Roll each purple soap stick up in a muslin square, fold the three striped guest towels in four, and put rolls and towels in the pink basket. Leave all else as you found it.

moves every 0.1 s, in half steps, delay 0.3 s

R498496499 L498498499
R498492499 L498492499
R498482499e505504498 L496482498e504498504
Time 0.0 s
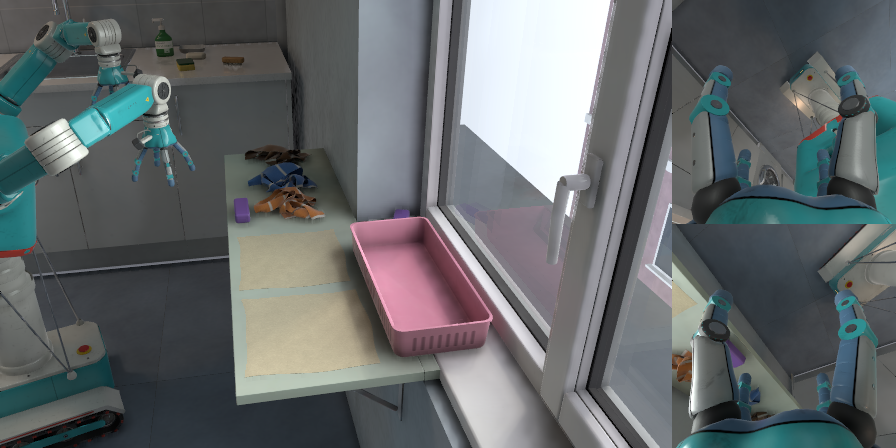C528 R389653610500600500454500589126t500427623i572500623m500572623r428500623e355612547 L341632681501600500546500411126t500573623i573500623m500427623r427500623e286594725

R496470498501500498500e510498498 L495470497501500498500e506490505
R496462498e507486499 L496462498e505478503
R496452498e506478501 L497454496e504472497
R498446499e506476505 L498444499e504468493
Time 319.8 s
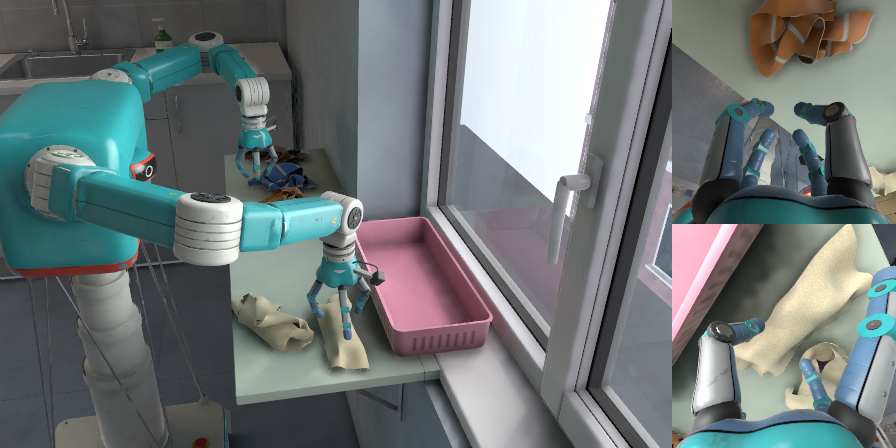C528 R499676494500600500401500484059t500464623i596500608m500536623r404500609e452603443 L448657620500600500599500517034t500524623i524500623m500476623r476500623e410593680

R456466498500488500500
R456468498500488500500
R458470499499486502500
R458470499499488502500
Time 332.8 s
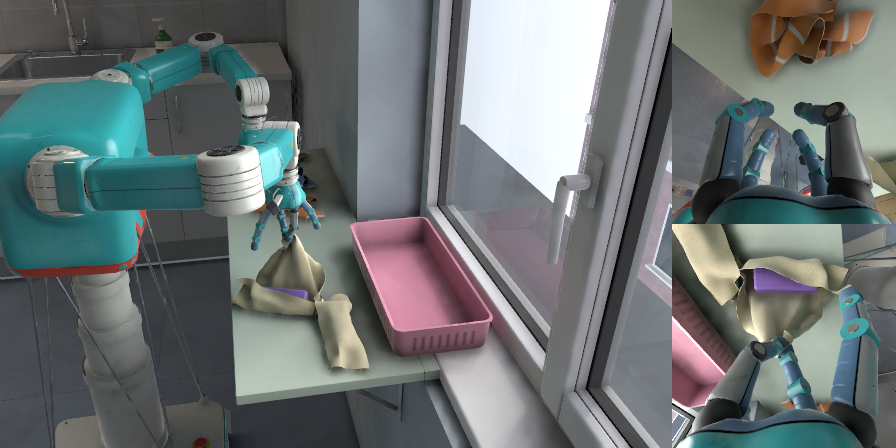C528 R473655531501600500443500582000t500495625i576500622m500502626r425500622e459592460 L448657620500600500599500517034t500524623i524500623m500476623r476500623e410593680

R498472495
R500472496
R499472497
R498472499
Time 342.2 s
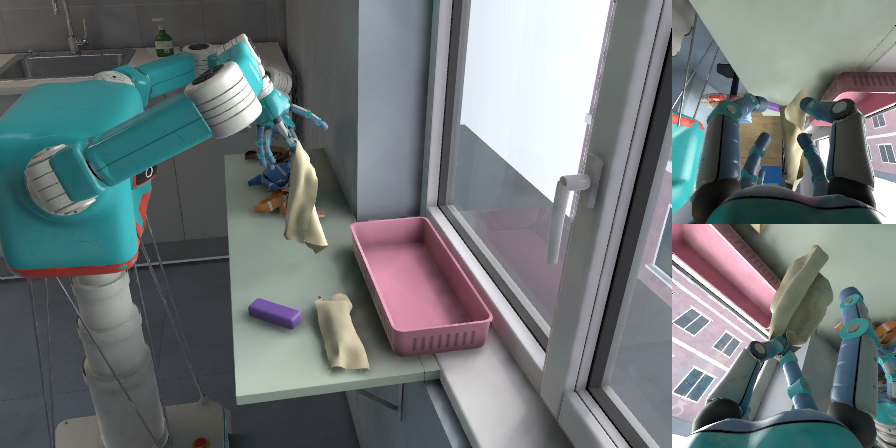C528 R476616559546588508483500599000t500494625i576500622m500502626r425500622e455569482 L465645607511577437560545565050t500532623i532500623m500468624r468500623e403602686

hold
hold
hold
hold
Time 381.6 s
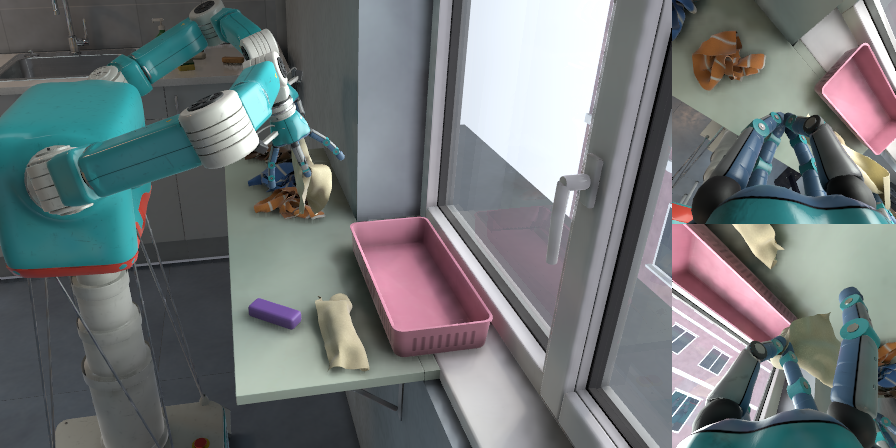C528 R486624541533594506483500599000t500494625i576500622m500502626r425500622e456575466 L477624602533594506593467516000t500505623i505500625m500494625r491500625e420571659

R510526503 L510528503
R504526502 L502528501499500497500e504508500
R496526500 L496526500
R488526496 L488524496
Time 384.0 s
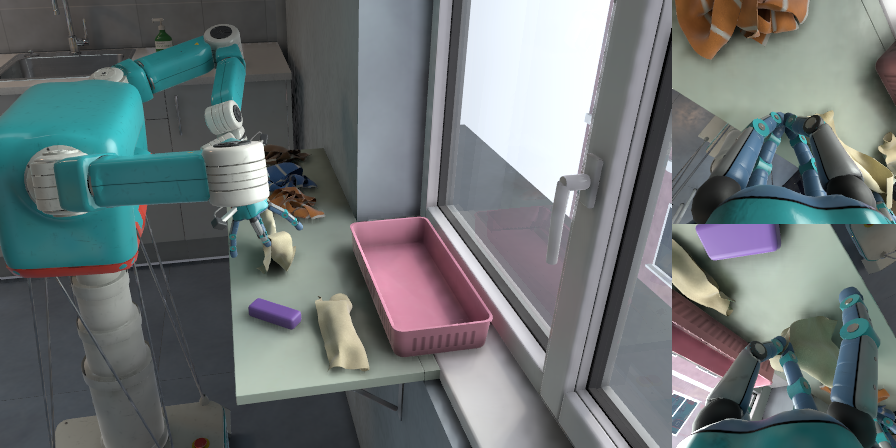C528 R459664536534594506483500599000t500494625i576500622m500502626r425500622e461594466 L450664597533594506593466516000t500505623i505500625m500494625r491500625e426587661

R464530496 L462532495
R467530495 L464530496
R473524496 L471522495
R479514496 L481514497
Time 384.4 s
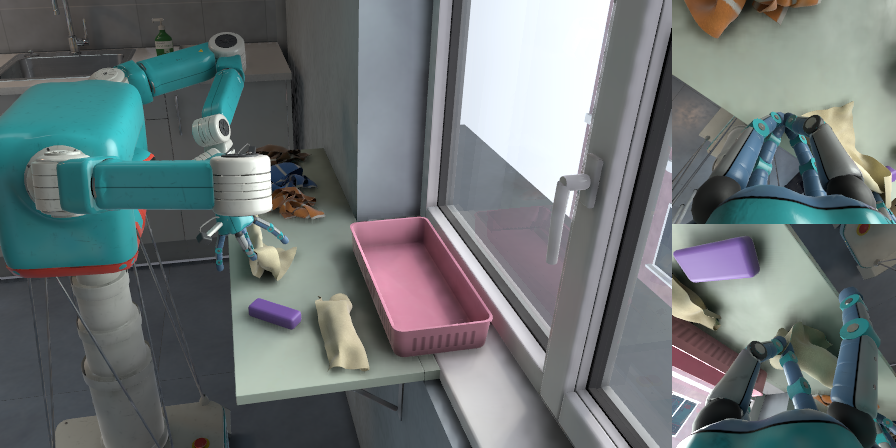C528 R451671535533594506483500599000t500494625i576500622m500502626r425500622e462600469 L442672596533594506593466516000t500505623i505500625m500494625r491500625e428593659

R488506496 L489506499
hold
L498498499
hold
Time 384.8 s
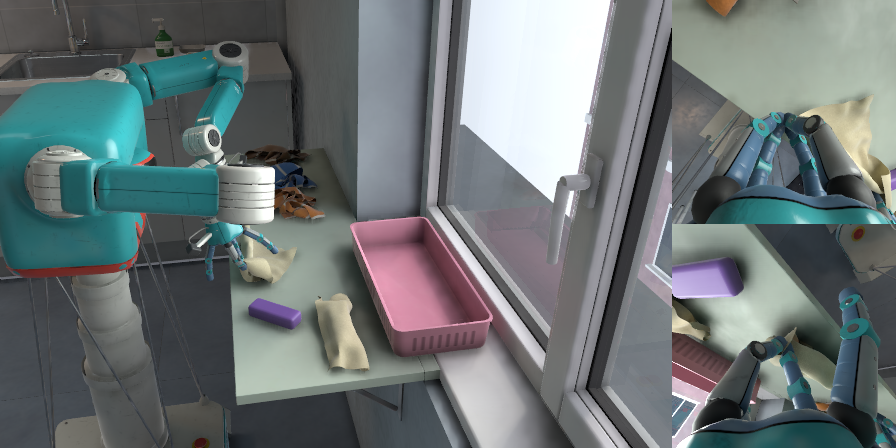C528 R447676534533594506483500599000t500494625i576500622m500502626r425500622e462604470 L438676595533594506593466516000t500505623i505500625m500494625r491500625e429597658

hold
Rt500523484m500466474
Rt500515490i499500500m500475483
Rt500489503i498500501m500503501r501500501
Rt500455505i498500501m500539506r502500501
Rt500439500i498500501m500570498r503500501
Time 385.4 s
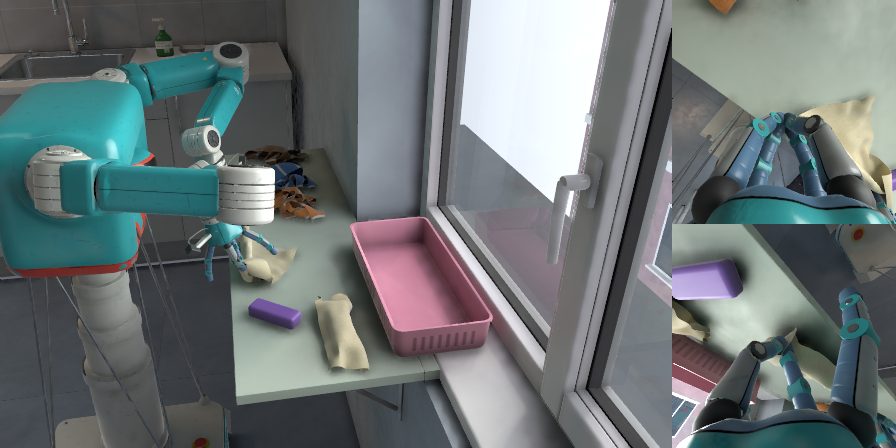C528 R447676534533594506483500599000t500494625i576500622m500502626r425500622e462604470 L438676595533594506593466516000t500505623i505500625m500494625r491500625e429597658

Rt500450497m500565498
Rt500472494m500545493r501500500
Rt500485495m500521493
Rm500513495
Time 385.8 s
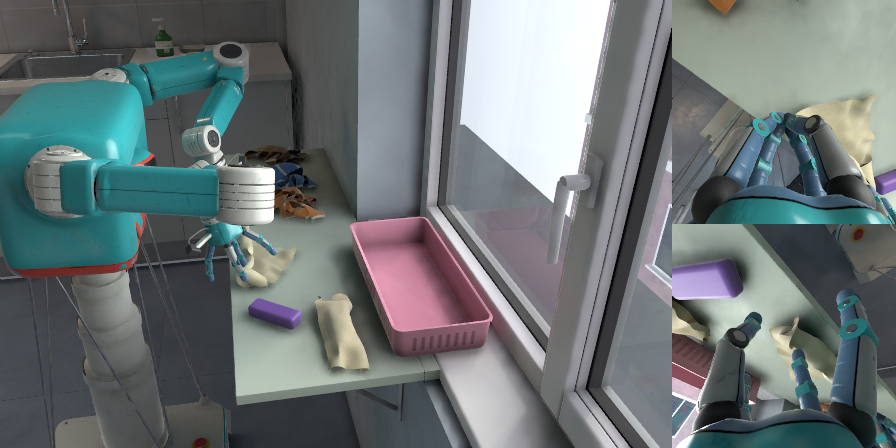C528 R447676534533594506483500599094t500441628i574500623m500548632r427500623e462604470 L438676595533594506593466516000t500505623i505500625m500494625r491500625e429597658

Rm500513494
R499496502t500504499i495500500m500504495r505500500
R503492504499498502500t500513500i487500500m500495496r512500500
R508488506499496506500t500513500m500492497r512500500 L499500502
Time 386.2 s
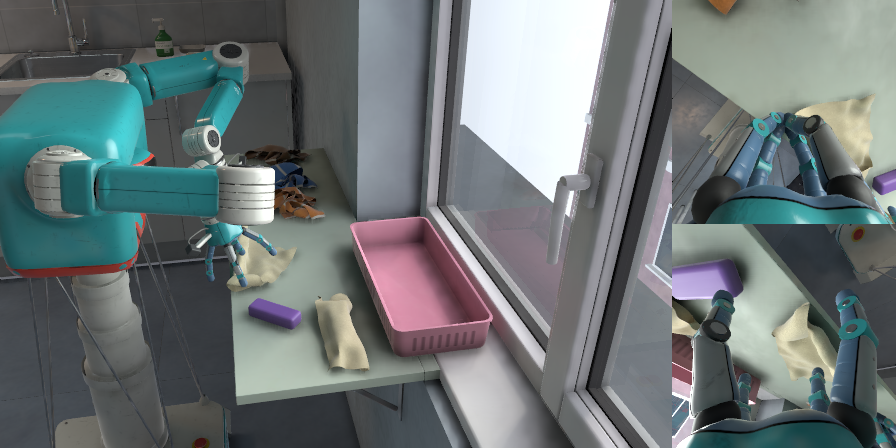C528 R447676534533594506483500599126t500426623i573500623m500566627r427500623e462604470 L438676595533594506593466516000t500505623i505500625m500494625r491500625e429597658

R515484510498496508500t500511500i489500500r511500500 L499502502
R519480512497496510500t500507500i489500500m500492499r511500500 L497504501
R520478514499494511500t500506500i488500500m500490500r512500500 L497504501
R520480514499494511500t500505500i489500500m500489500r511500500 L497502501
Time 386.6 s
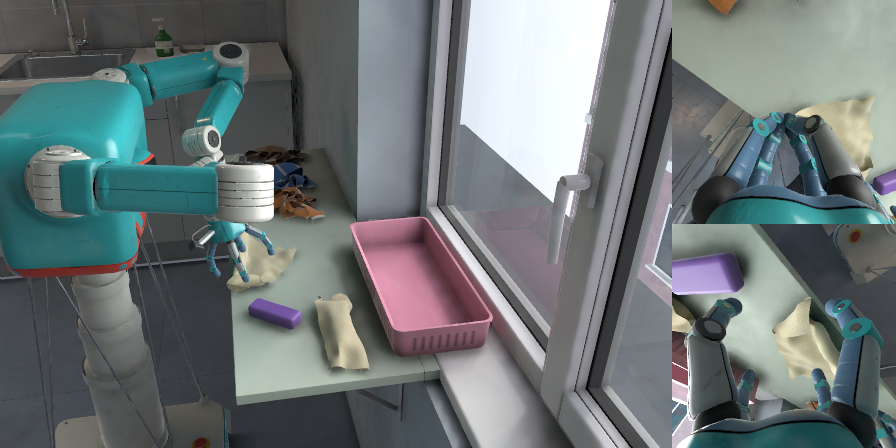C528 R449674535530595506481500598107t500440623i560500623m500561624r440500623e462601469 L438676595533594506593466516000t500505623i505500625m500494625r491500625e429597658

R518482513496494512500t500505500i489500500m500489500r511500500 L498502499
R517486515496494512500t500507500i488500500m500489500r512500500 L499502502
R515490519498494508500t500508500i488500500m500489500r512500500 L499502502
R516492521499494506500t500508500i488500500m500488500r512500500 L497502501
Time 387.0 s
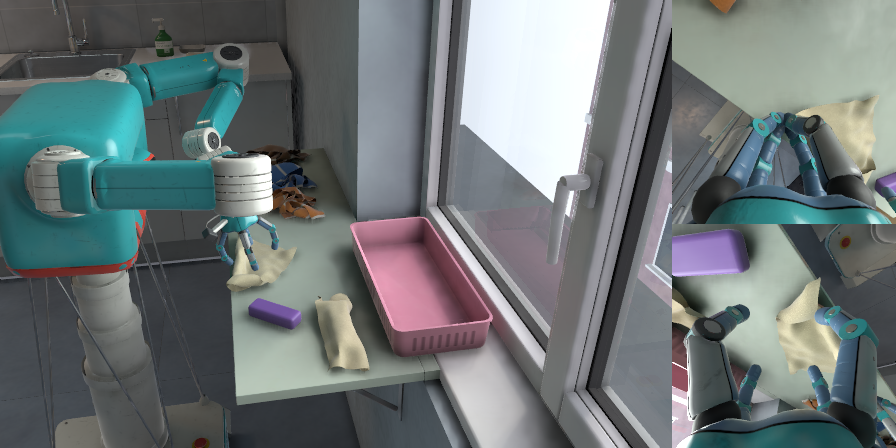C528 R454670539521598505477500597090t500447623i548500623m500550623r452500623e462598469 L438678595533594506593466516000t500505623i505500625m500494625r491500625e429598658

R513496522497496505500t500508500i488500500m500488500r512500500
R513500524497496505500t500509500i488500500m500488500r512500500 L498500499
R512504526498494504500t500512500i494500500m500489500r506500500 L500500500
R511506528498494504500t500512500i495500500m500494500r505500500 L499500502
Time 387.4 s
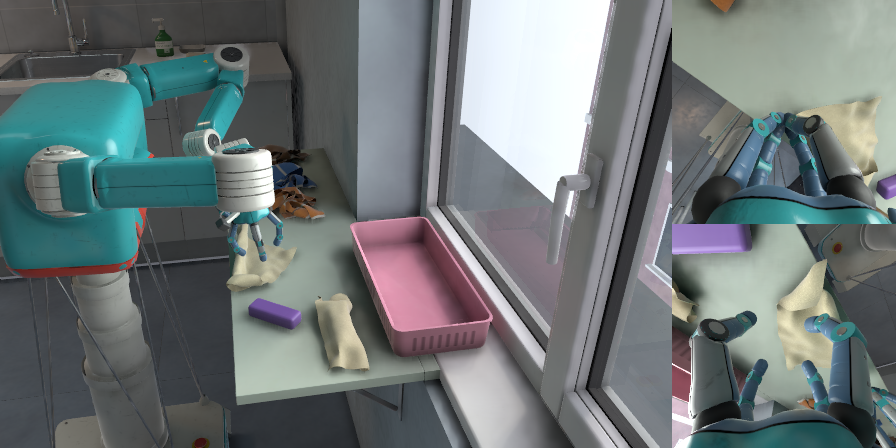C528 R457669543515599504473500596068t500456623i534500623m500537624r466500623e462598472 L438679596533594506593466516000t500505623i505500625m500494625r491500625e429599658

R508508529500494504500t500512500m500495500 L497500501
R510508530500494504500t500505498i489500497m500490497r511500497 L497500501
R511508528498496504500t500503500i499500500m500498500r501500500
R511508528498496504500t500502500 L500500500
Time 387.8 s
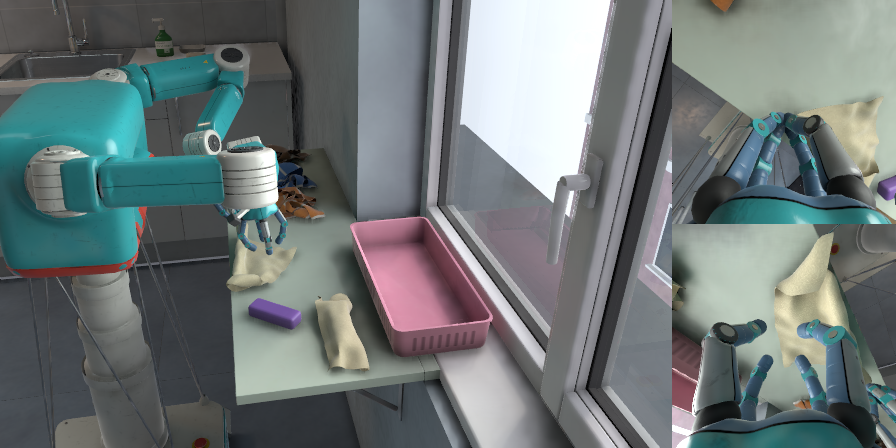C528 R460670549511599504469500595044t500470623i527500623m500527624r473500623e463600478 L438679596533594506593466516000t500505623i505500625m500494625r491500625e429599658

R510508530498494504500m500503501r496500501
R510508530498494504500e500504531 L498500499
R510508530498494504500 L497500501
R510508530500494504500
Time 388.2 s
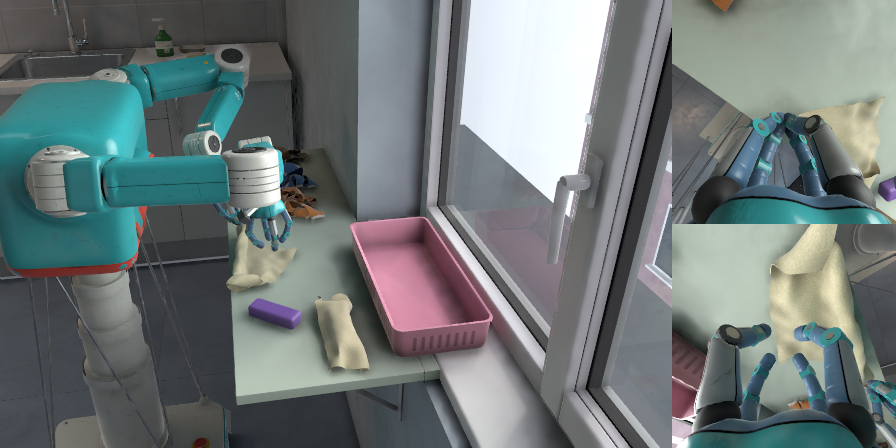C528 R462673556508600503465500594038t500473623i525500623m500525623r475500623e464602484 L438680596533594506593466516000t500505623i505500625m500494625r491500625e429600658

R511510528500496504500 Le501494498
R511510528498496504500 L498500499
R510508530499494502500
R510508530499494502500 L499500502
